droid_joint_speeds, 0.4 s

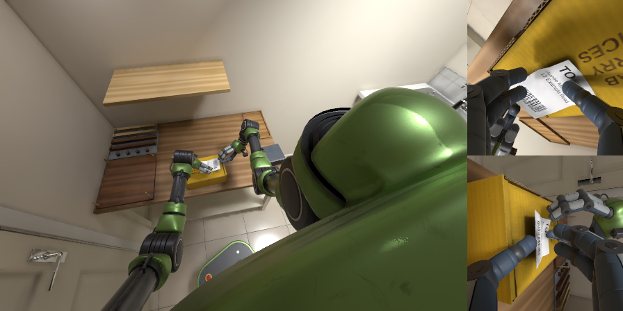R joints 31 22 63 25 -102 -115, 521 -298 124, 3 94 -34, 9 34 94, 18, tips 0 -18 145, 12 17 147, -12 17 146. L joints -37 27 64 -8 -62 -114, 542 -199 105, -17 -47 -87, 92 25 -31, 39, tips 0 28 146, 12 -28 146, -12 -28 147. Torso joints 775. Base. Head -37 56. Camera 86 -45 919, 44 -34 -83, -61 -79 0

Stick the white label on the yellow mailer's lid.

[0.09, 0.09, -0.11, -0.03, -0.01, -0.09, 0.86, 0.000, 0.000, 0.000, 0.000, 0.000, 0.000, 0.000, 0.000, 0.000, 0.00, -0.01, 0.02, 0.00, -0.02, 0.00, 0.51, 0.000, 0.003, -0.002, 0.000, 0.000, 0.000, 0.000, 0.000, 0.000, 0.000, 0.000, 0.000, 0.000, 0.00, 0.00]
